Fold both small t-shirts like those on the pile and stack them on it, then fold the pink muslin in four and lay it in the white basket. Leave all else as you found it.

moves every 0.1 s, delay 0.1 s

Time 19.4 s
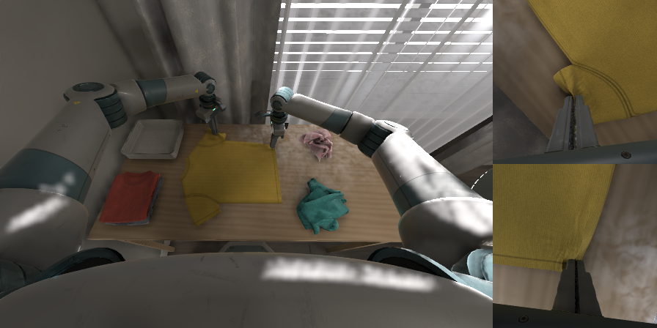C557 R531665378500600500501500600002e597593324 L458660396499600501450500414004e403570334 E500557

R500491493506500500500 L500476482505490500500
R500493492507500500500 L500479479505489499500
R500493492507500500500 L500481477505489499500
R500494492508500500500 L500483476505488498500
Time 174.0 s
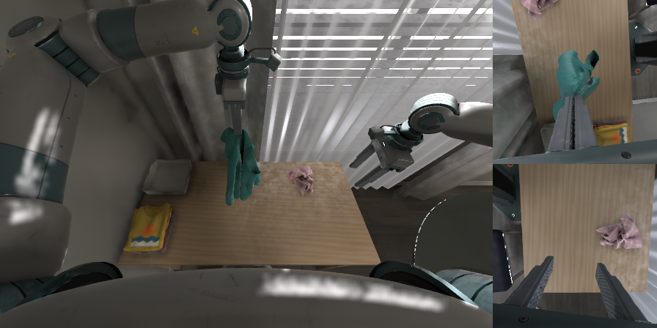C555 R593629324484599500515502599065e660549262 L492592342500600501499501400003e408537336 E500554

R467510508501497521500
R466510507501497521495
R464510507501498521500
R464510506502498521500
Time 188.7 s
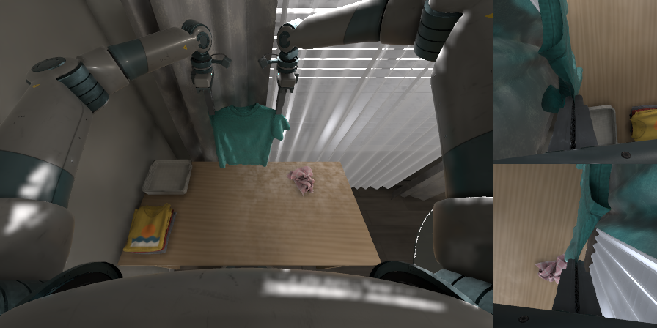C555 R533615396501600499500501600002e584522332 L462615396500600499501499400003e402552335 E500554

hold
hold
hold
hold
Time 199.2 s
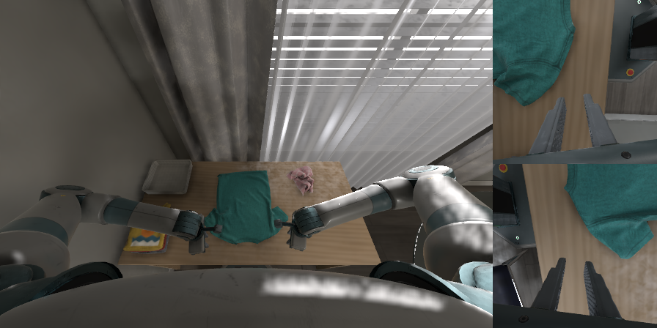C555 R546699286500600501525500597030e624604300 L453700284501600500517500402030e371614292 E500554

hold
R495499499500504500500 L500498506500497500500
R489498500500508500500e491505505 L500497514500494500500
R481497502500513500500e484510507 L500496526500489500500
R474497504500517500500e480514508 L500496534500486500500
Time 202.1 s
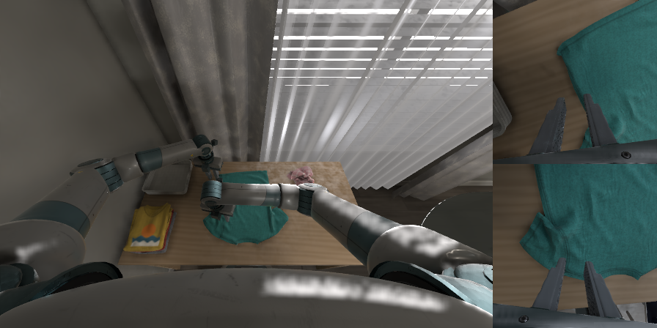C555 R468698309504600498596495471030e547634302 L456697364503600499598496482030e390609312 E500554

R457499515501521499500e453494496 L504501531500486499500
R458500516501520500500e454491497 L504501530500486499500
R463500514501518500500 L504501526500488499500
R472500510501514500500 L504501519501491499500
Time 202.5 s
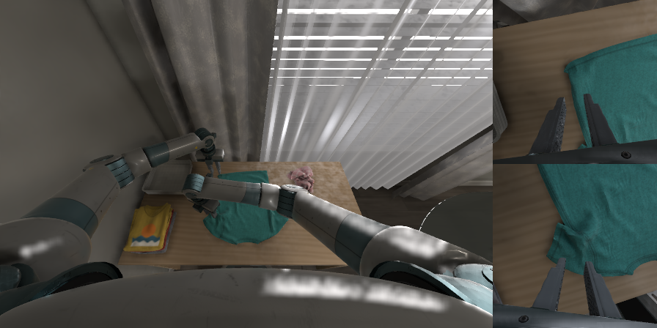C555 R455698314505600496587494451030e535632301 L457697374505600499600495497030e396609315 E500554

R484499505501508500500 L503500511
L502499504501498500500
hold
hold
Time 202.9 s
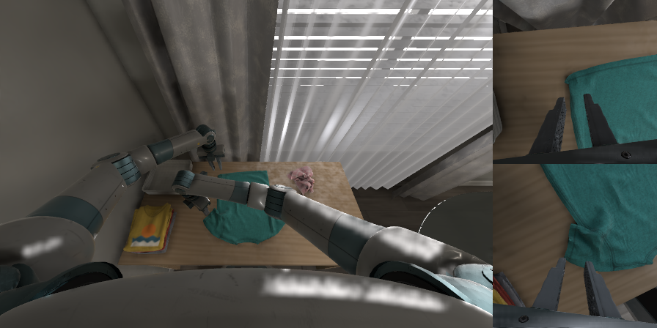C555 R447698317505600496580493440030e527631300 L458698379506600500600494505030e400609317 E500554

hold
hold
R500499499
hold
L501498499
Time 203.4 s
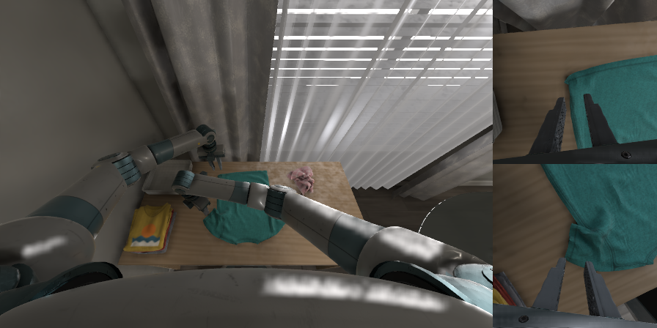C555 R447698317505600496580494440030e527631300 L458698379506600500600494505030e400609317 E500554

hold
hold
R501501499 L501501499
R501508499e499508501 L501507499e502507502
R501517499e499517501 L501517499e502516502
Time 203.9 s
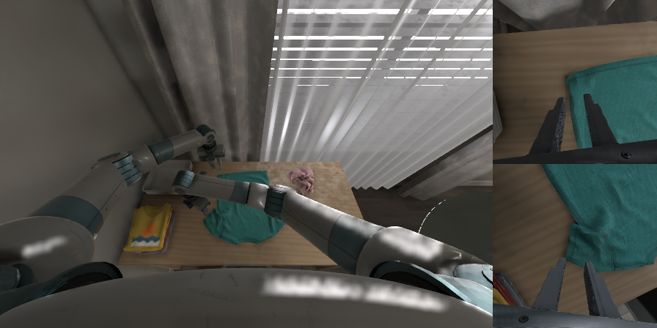C555 R447698317505600497580494440030e526631300 L458698379506600500600494505030e400609317 E500554

R501525499e499524501 L501525499e503524502
R501530500e499526500 L501529499e504528501
R501529499e499526500 L501528499e504528501
R501527499e499526500 L501527499e503527501
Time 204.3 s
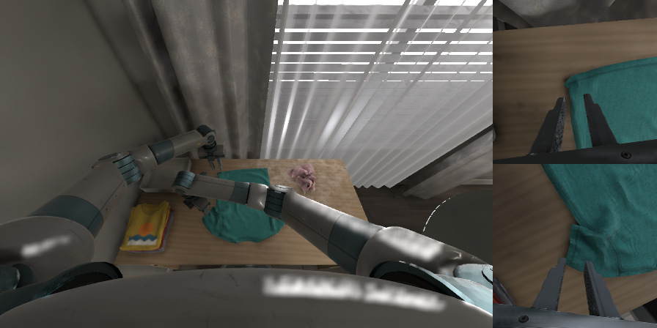C555 R447699317505600496580494440030e526631299 L458699379506600500600494505030e400609317 E500554

R501521499e500525501 L501522499e501525501
R501514499e500520502 L501514499e500519502
hold
hold
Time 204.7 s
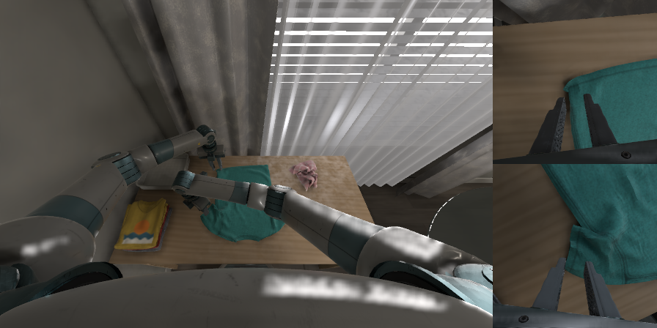C555 R447698317505600496580494440030e527630300 L458698379506600500600494505030e400608317 E500554

hold
hold
R501500499 L501500498
R501504499 L501504498
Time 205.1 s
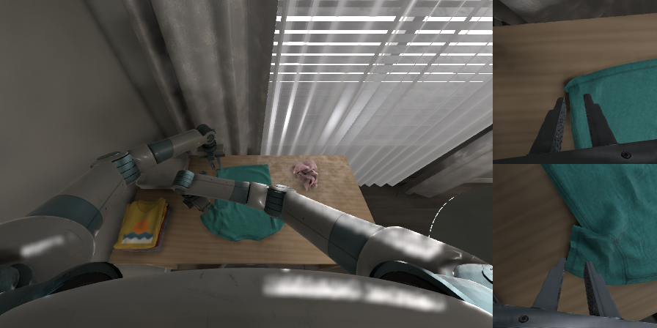C555 R447698317505600497580494440030e527631300 L458698379506600500600494505030e399608317 E500554

R501510499 L501509496
R501518499 L500516494500499500500
R500522500 L501521493500499500503
R500521500500501500500 L500521493
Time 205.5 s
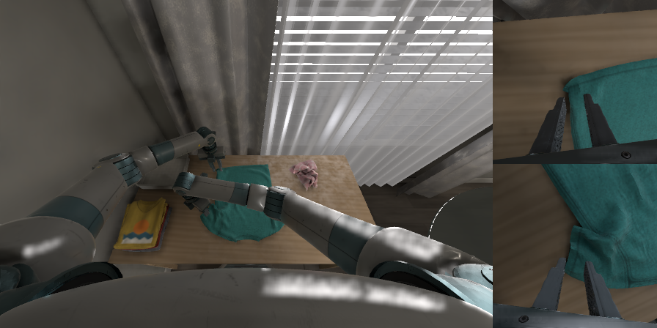C555 R447702317505600496580494440030e526631299 L458702378506600500600494505030e400609317 E500554

R500517500 L500516494
R501510500 L500509496
hold
hold
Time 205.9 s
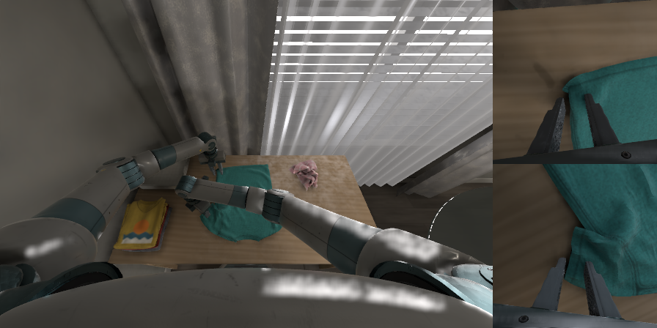C555 R447708317505600496579494440030e525632297 L458707376506600500600494506033e401613315 E500554

L501499499
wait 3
R501500499
R501501499 L501500499
R501502499 L501502499
R501503499 L501503499
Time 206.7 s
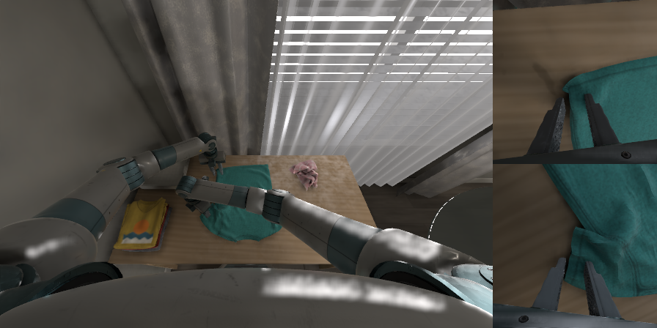C555 R447708317505600496579494440030e525633297 L458707376506600500600494506033e401613315 E500554

R501503499 L501503499
R501503499
R501502499 L501500499
R501502499
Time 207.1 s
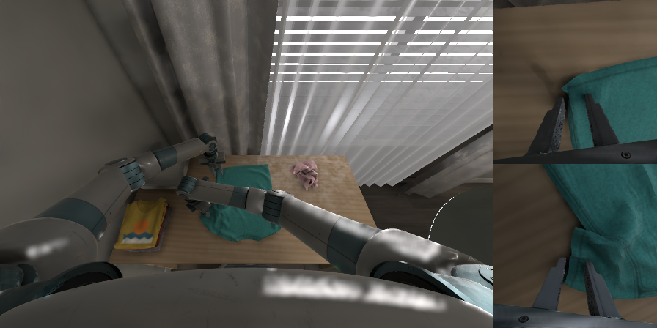C555 R447709317505600496579494440030e525633296 L458709376506600500600494506033e402613315 E500554

R502503499500500500496 L501500499500500500496
R502502498 L502501499
R503502497500500500495 L503501500500500500492
R504502497 L504500500
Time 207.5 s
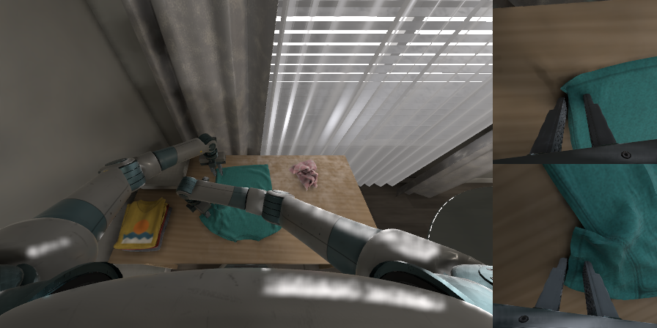C555 R447710317505600496579494440022e525633296 L458709376506600500600494506025e402613315 E500554

R504501497500500500497 L504500500500500500494
R504501497 L504501499
R504502497500500500496 L504502499500500500497
R504502497 L504501499
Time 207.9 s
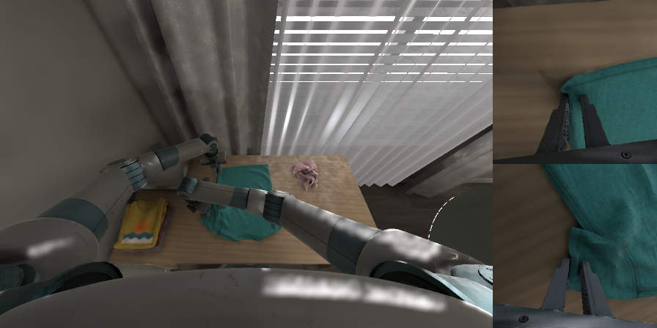C555 R448710316505600496580494440015e526633296 L459710377506600500600494506016e404614315 E500554

R504502498500500500496 L504501499500500500495
R504502498 L504501499
R504502498500500500497 L503501499500500500497
R504502497 L504502499
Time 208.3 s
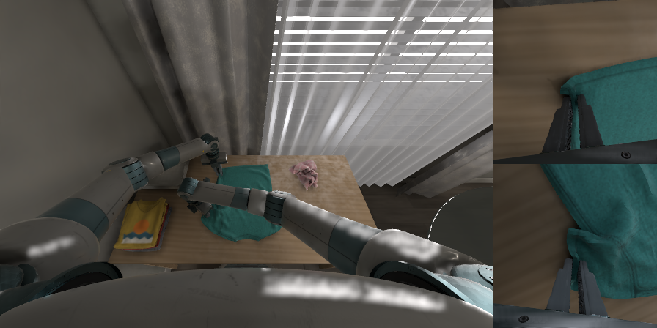C555 R448710316505600496580494440011e526634296 L460710377506600500600494506010e404614316 E500554

R504502498
L503501499
hold
hold
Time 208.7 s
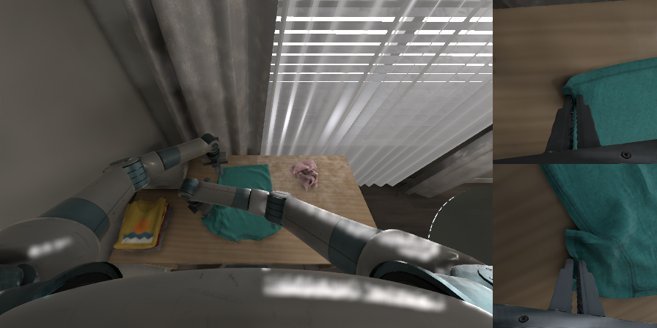C555 R449710316505600496580494440007e527634296 L461709377506600500600494506006e405614316 E500554

L501502498
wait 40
R502503499
hold
R502502499
hold
hold
hold
hold
hold
hold
R502501499 L501501498
R502500499 L501500498
R502499499 L501499499
R502497499 L500498499
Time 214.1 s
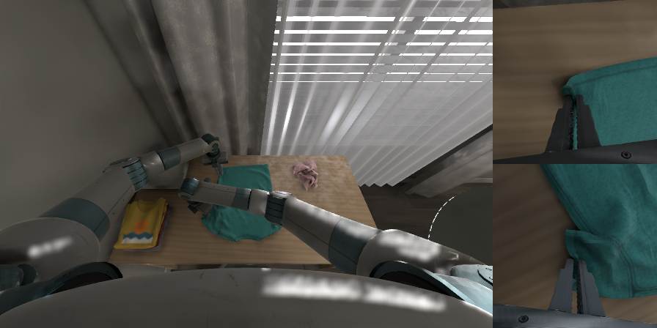C555 R449709316505600496580494440007e527634296 L461709377506600500600494506006e405614316 E500554

R503493499501499502500 L501496499500500502500
R504486499502497503500 L501493499500500504495
R507479499502494505500 L503490499500500506500
R511473500502491505500 L504488499500500507500
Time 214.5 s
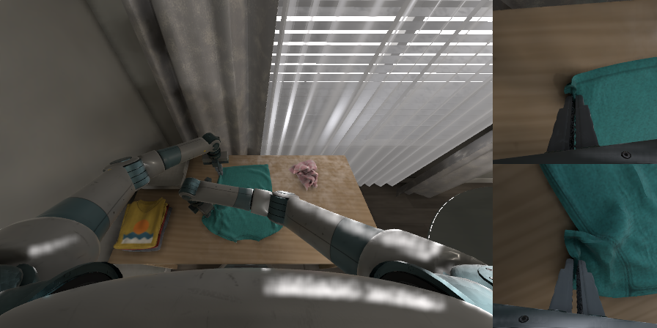C555 R450707315503600498581496441007e530635296 L461708377504600500600496506003e405613316 E500554

R515472500500488505500 L506488499500501506500
R519474501499486505500 L508488499500501506500
R522478501497484505500 L509489500500500506500
R523481500497483505500e532492516 L509491500500500506500
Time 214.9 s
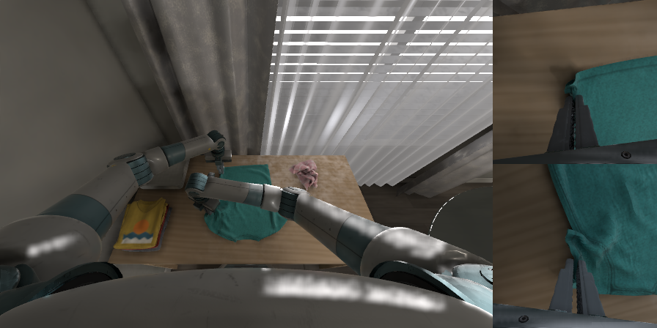C555 R455697316497600498589502454007e539635300 L463704377496600500600504505003e408611319 E500554

R524483500497483505500 L509492499500500506500
R524486500498483505500 L510493499500500505500
R524489500498482504500 L509494499500500505500
R524491501498482504500 L510495500500500505500
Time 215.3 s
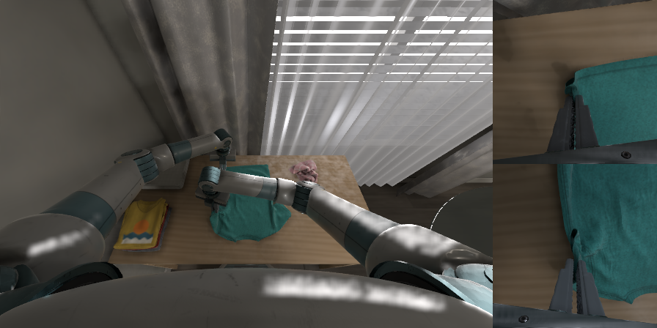C555 R462692316491599494596507473007e550632304 L466702377490599500599510505003e412610321 E500554

R524493501498482505500 L509495500500500505500
R524494501498482505500 L510496500500500505500
R524496501499482505500 L510496499499500505500
R524497501500482505500 L510497499499500505500
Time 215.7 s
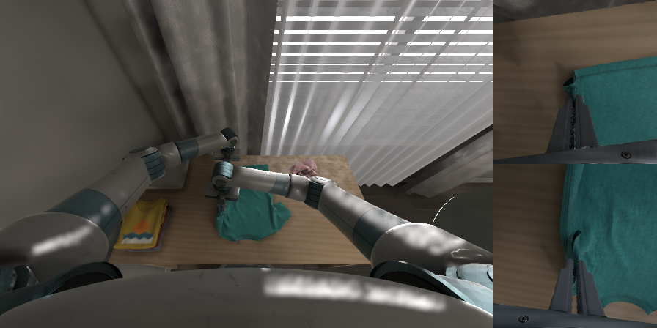C555 R471690317487599490599512495007e561630307 L469701377484599500599516505003e418609323 E500554

R524499500500483506500 L509498500500500504500
R524500500500483506495 L508498500500500504500
R523501500500483506500 L509499499500500504500
R523502500500482506500 L509499499500500505500
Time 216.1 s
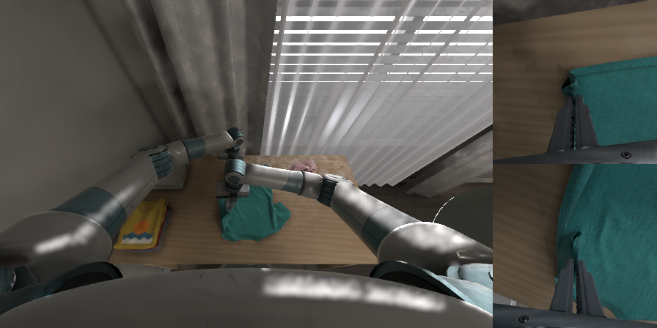C555 R479690317483598487597519515003e572628308 L472700377479598499598521505003e424609324 E500554

R523504501500482506500 L509500499500500505500
R523506501500483506500 L509500500500500506500
R524509501500483507500 L509502500500500505500
R523511500500483507500 L509503499500500506500
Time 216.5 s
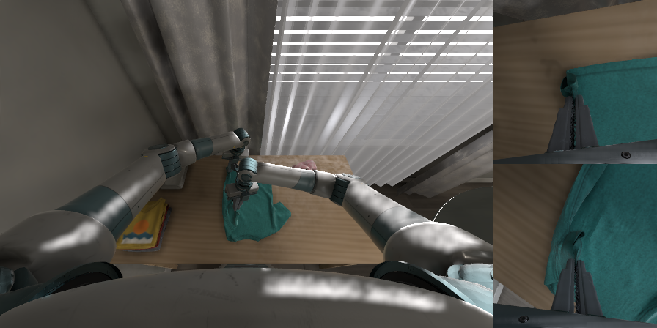C555 R487691317479596483590526535003e581626307 L475701377473596499596527505003e431608325 E500554

R523515500500484508500 L509504499500500506500
R521518500500485509500e524496494 L508505499500500507500
R519522500499486509500 L507507500500500508500
R516525501498488509500 L506508499500500508500
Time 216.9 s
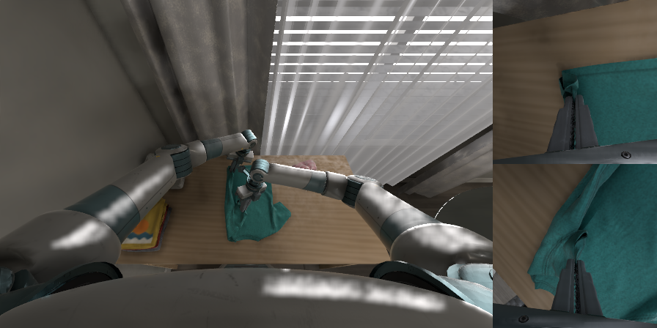C555 R494697318473594478578534552003e591625305 L478703377466594498594534505003e440609325 E500554

R510524500498492507500 L504508499500500507500
R506520500499495506500 L501506499500500505500
R502511499 L500503499500500503500
hold
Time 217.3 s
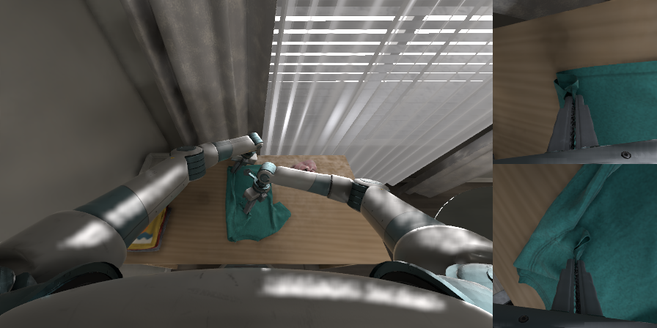C555 R498705318468591473570542558003e595626302 L479706378458591498591542505003e451609324 E500554

R499500499500500500500
hold
hold
hold
hold
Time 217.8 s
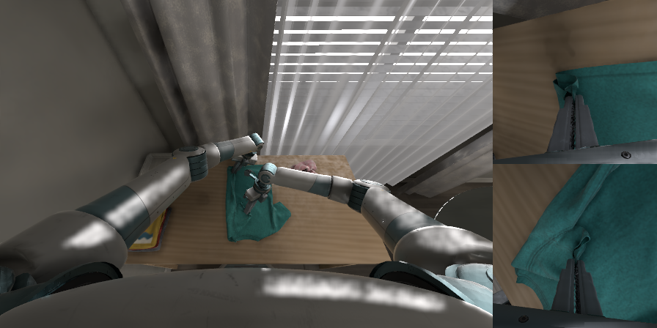C555 R498706318467591473569542558003e595626301 L479706378458591498590542505003e453609324 E500554

R498499499 L498499498
L497499498
hold
hold
hold
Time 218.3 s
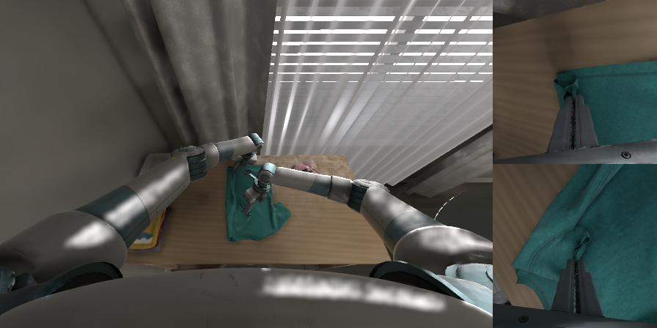C555 R498706318468591473569542558003e595626301 L479706377458591498590542505003e453609324 E500554

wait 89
R501499500 L502499498
R503500501500500500510 L504499498500500500510
R504499501500500500509 L505498498500500500509
R504497501 L504496499
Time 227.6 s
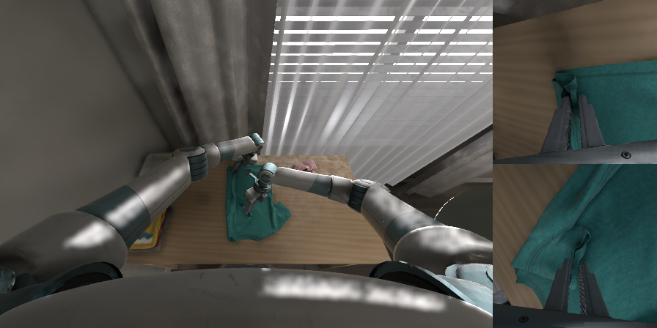C555 R498706318468591473569542558013e595626301 L480706377458591498591542505013e454609323 E500554

R505496503500500500497 L506496499500500500497
R508496506500500500494 L509496500
R510497508 L513497499
R511498509500500500508 L514496499
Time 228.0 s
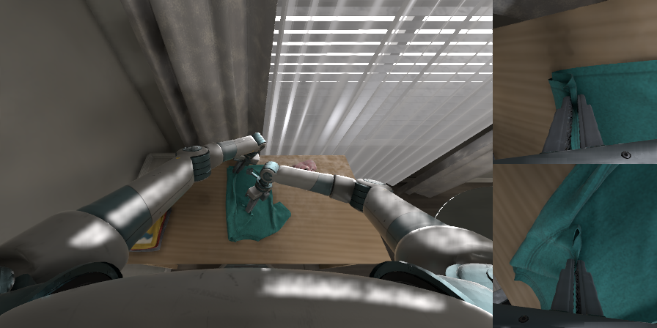C555 R501705320467590473569543558004e597625301 L484705378458591497591542505010e458608323 E500554

R509498507 L512497499
R508497506 L509497499
R509493504502502497500 L508493499501499497500
R514487504504503494507 L509487498502498494509
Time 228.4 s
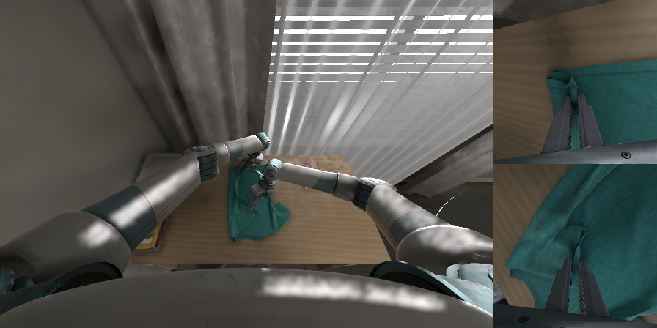C555 R504704323467590473569543558012e598624302 L487705378458591497590542505010e462608322 E500554

R525479505506506489500 L511479495502497490500
R537473509508508486505 L512475492502496487505
R548472513509509485500 L511474489502495485500
R554474514509509486500 L508476486502495485500
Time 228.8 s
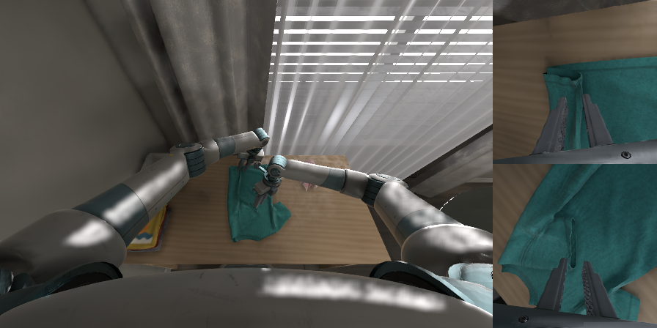C555 R514697325478596482578529555024e604620302 L491698376469595499595531509024e452607325 E500554

R557479515507510488500 L504480480502493487500
R557482516505510491500e533476494 L501484475502492489500
R558485516503509493500 L498487469501492491500
R558487518503508494506 L497489465501492492506
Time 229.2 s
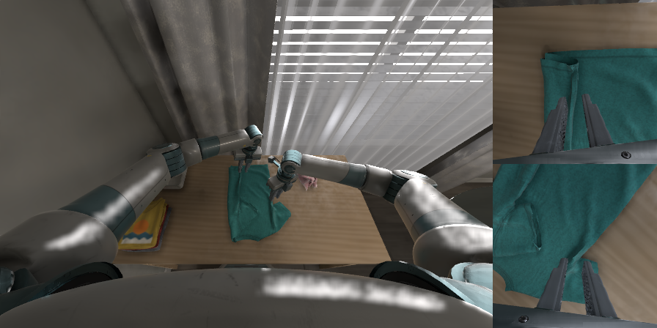C555 R534690331489599492587513547024e615612301 L493691370484599500597516518024e434608326 E500554

R557489519503508494500 L496490460500492492500
R555490523504509494500 L497491457501491492500
R547491530504511494500 L498493451501490492500
R536493538504512494500 L501495446501489492500
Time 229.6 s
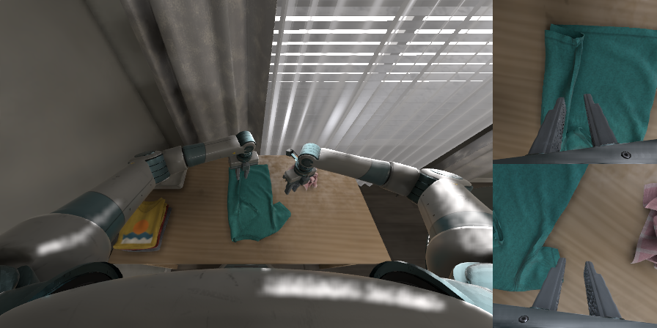C555 R554687338495600497592506538030e627604296 L492688356494600500596506528030e420612322 E500554

R519496547503512495500 L509497447500488494500
R504499554501511497500 L518499451499489497500
R493501558501510499500e467500532 L529501457499490499500
R489502559500509500500 L537502461499491500500
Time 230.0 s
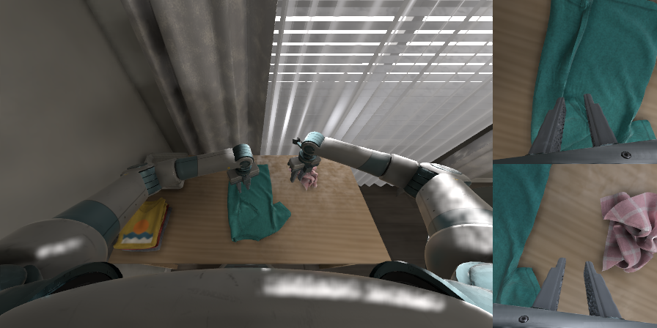C555 R561686355500600499597501525030e626602300 L496687339500600501591500541030e414619315 E500554

R487503557501508500500 L543502464500491500500
R483504553501508500500 L548502468500490500500
R478505544501508500500 L552503474500490501500
R473507535501507501500 L555504480499491502500
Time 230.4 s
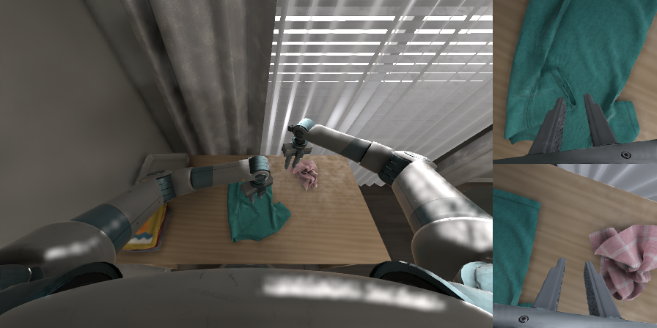C555 R556687375499600499599501515030e612602311 L511688326500600500586500551030e425626311 E500554

R466510526501506502500 L557507485498492502500e561501499
R459512520501504502500 L557510489498493502500e561493502
R453515513501503502500 L557513492499493502500e561491500
R450516510501502503500 L555514494499494502500
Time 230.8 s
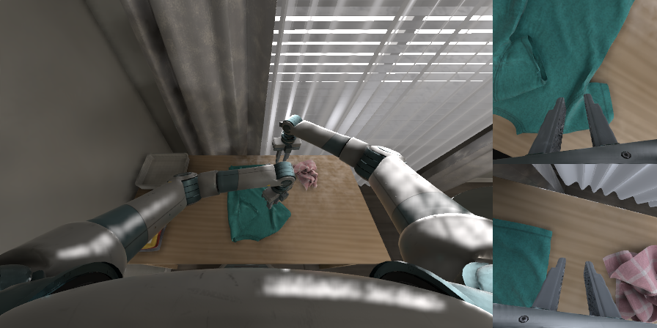C555 R544691384497600499600503508030e598604318 L531692321497600498581504559030e446627310 E500554

R455514505501502502500 L547513495499495501500
R464511502501502502500 L536509497499496500500
R478506500 L521505498500498500500
hold
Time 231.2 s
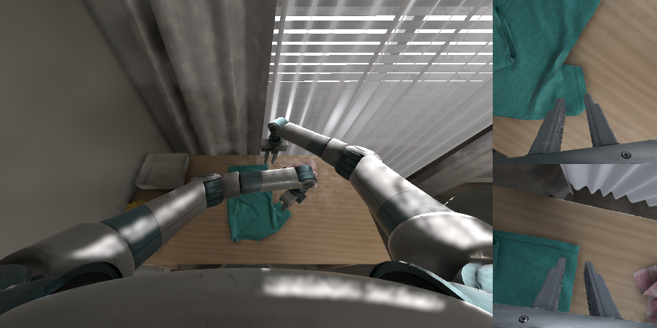C555 R530696387494600499600506506030e584608321 L547696320495600496577507564030e465625308 E500554

R497499499500500500500
hold
hold
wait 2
R500503498 L499503499
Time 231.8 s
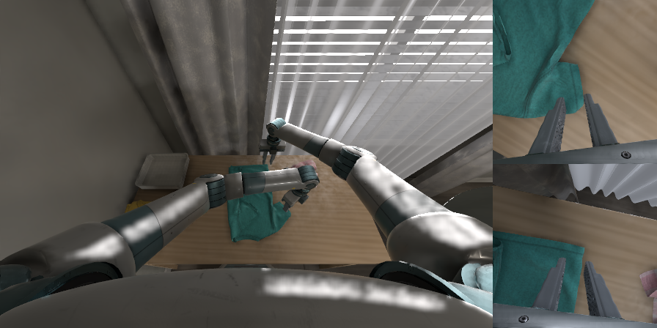C555 R528697387494600499600506505030e582608321 L548696320495600496577506564030e468624307 E500554

R500507498 L499507499
R500513498 L499513500
R499516498 L499516500
R500519498 L499519500500499499500
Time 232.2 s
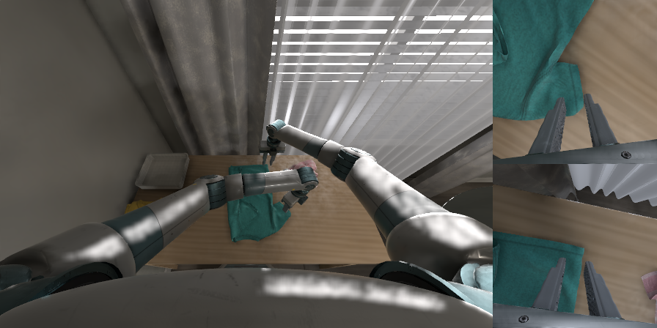C555 R528700387494600499600506505030e582609321 L548700320495600496577506564030e468625307 E500554

R500519498 L500519500
R500515498 L499517500
R499511498501500500500 L500513500
R500506499
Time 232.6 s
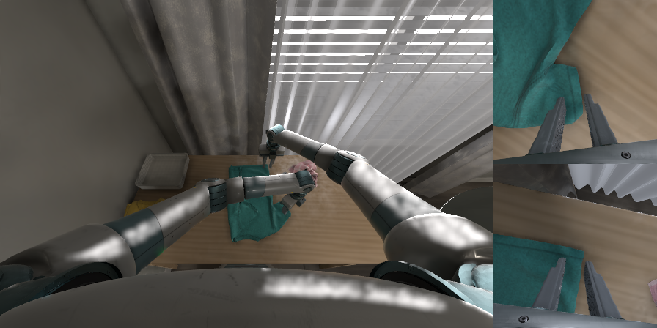C555 R529707386494600499600506505030e578612319 L548707320496600496576506565030e469627304 E500554

hold
R499500499 L499500499
hold
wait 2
R500500499 L499500499
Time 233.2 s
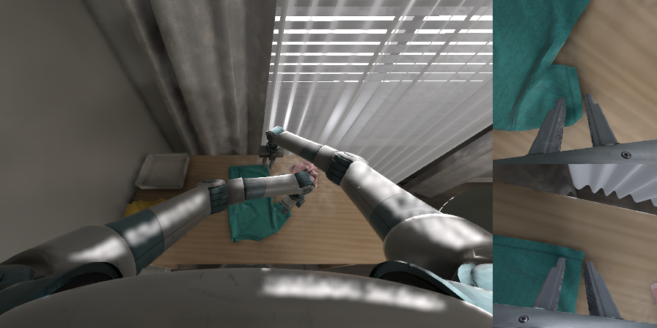C555 R529708386494600500600506505030e578613319 L549708320496600496576506565030e469627304 E500554

R500501499 L499501499
R499502499 L499502499
R499502499 L499502499
R499503499 L499503499
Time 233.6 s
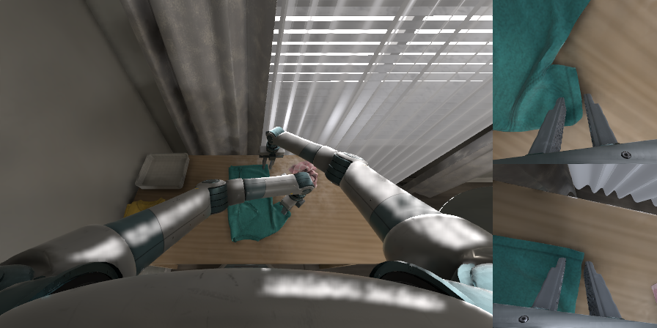C555 R529709386494600500600506505030e577613319 L548709320496600496576506565030e469627304 E500554

R499503499 L499503499
R499503499 L499502499
R499503499500500500495 L499502499500500500496
R498503499 L498501499
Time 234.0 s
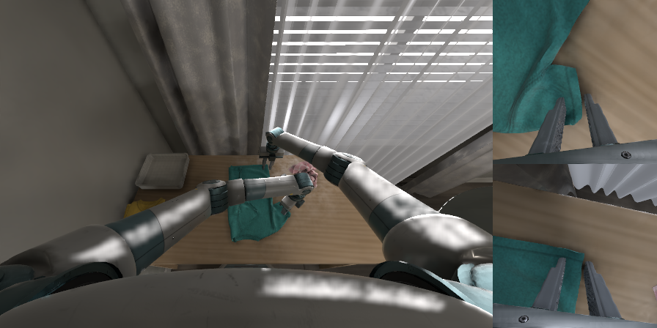C555 R529710387494600500600506505026e577614320 L548710321496600496576506564027e470628304 E500554

R496502498500500500495 L497501499500500500493
R495502498 L496501498
R496502498500500500494 L496502498501500500496
R495502498 L496502497
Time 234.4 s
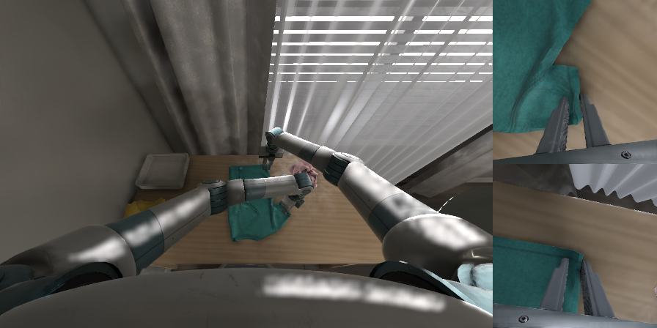C555 R528710387493600500600507505016e576614320 L548710320496600496576506564016e469628304 E500554

R496501498500500499497 L496501497500500500496
R496501498 L495501497500500500500
R496502498500500500497 L496502497500500500496
R496502498500500500500 L496501497
